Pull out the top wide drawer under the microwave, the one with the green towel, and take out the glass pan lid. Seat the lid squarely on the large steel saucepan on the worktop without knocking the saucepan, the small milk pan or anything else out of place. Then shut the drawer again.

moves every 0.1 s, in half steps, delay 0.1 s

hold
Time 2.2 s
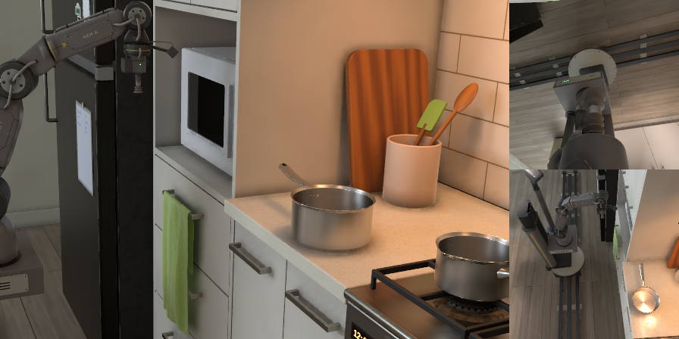C516 R425584723500600500543500410040e349576713

R500496500
R500486500e500486500
R500482500e498478499
R500486500e498482499
hold
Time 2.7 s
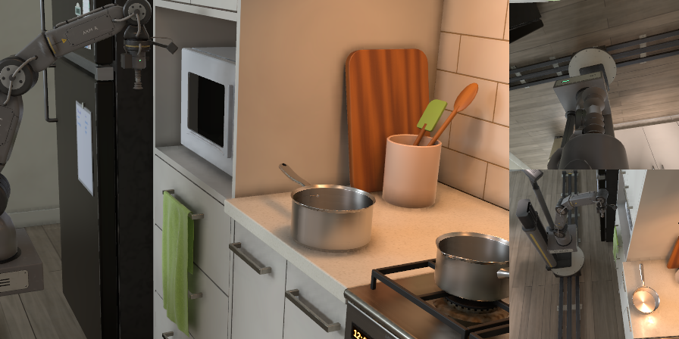C516 R425581723500600500543500410040e349574713

hold
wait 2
B500498500
B500494500
B500487500
B500479500
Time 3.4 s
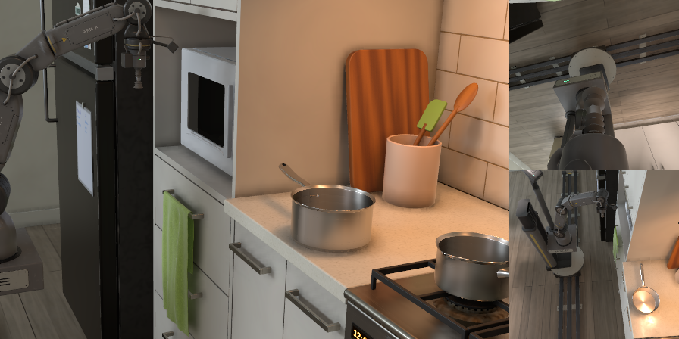C516 R426580722500600500543500410040e350573712

B500472500
B500466500
B500461500
B500455500
B500450500
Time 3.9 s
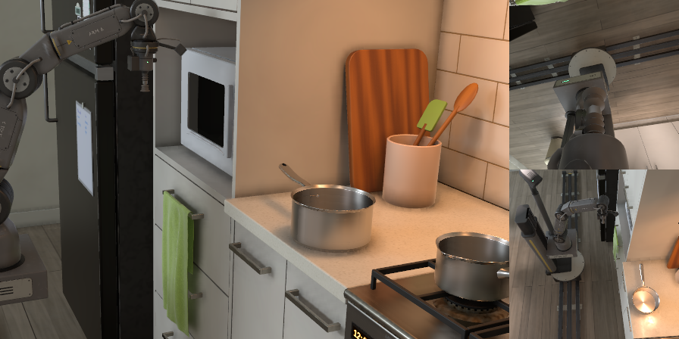C516 R433580707500600500543500410040e357573698

B500445500
B500442500
B500438501
B500435501
B500432500
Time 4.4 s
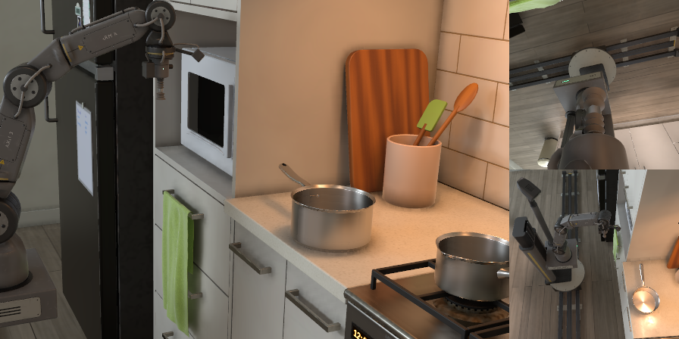C516 R446580679500600500543500410040e370573669

B500431500
B500430500
B500430500
B500431500
B500432500
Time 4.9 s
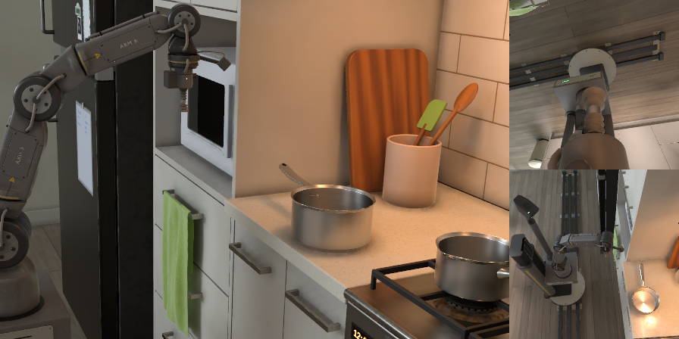C516 R463580644500600500543500410040e387573634

B500433500
B500436500
B500440500
B500444500
B500447501
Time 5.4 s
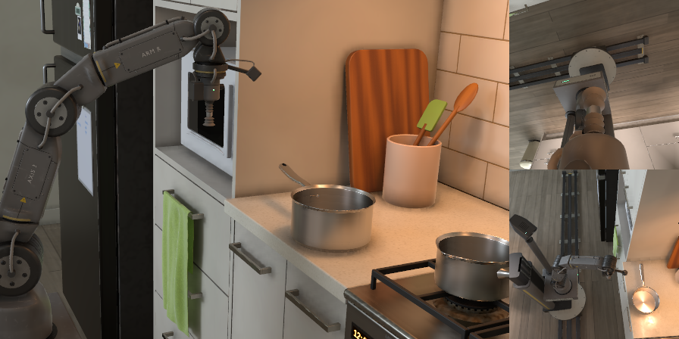C516 R479580611500600500543500410040e403573601

B500452501
B500458500
B500464500
B500470500
B500476500
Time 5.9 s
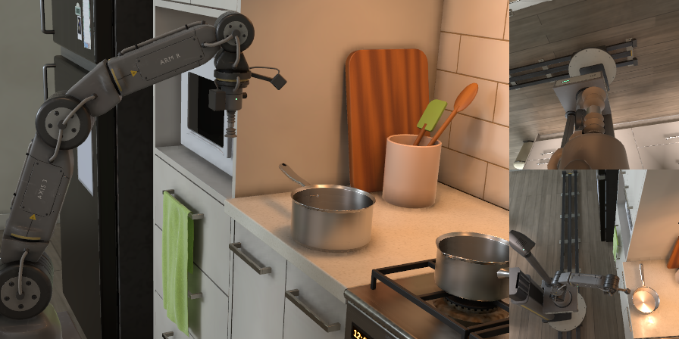C516 R490580588500600500544500410040e414573578

B500483500
B500490500
hold
hold
hold
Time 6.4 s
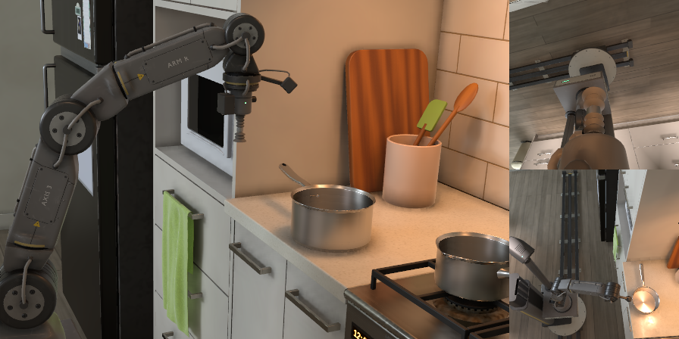C516 R494580581500600500544500410040e418573571

hold
R499502502
R495510515501494498500
R489520532503486499500
R482532553503478497500
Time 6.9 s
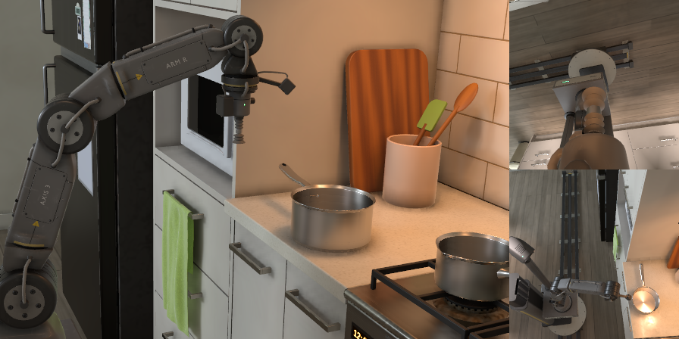C516 R493582583501600500547500412040e417572571

R481544571504470495500
R475550582506466496500
R474554586506466496500
R474556586504466493500
R474554586503464491500
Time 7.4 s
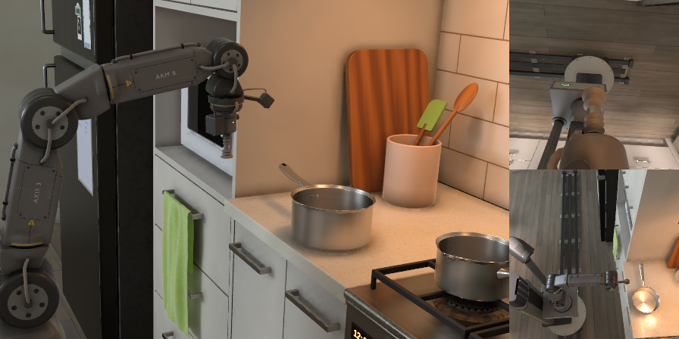C516 R487596605504600505571501429040e407571571

R474554586502464488500
R474556586501466485500
R475556582502470482500
R475552580501470479500
R477550577499472477500
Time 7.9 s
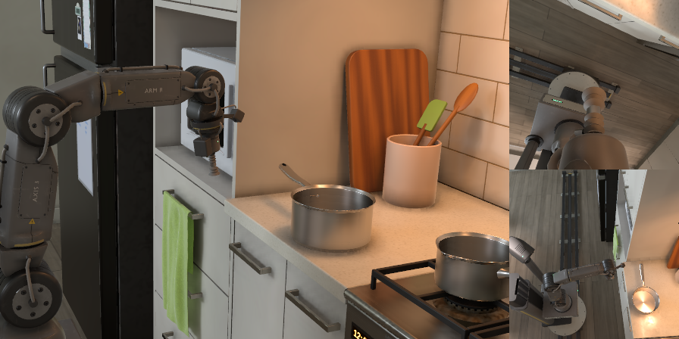C516 R480611628516598509589490455040e402570572

R478550573500474475500
R479546569501476471500
R481544563502480469500
R483542558502482469500
R484540554501484466500
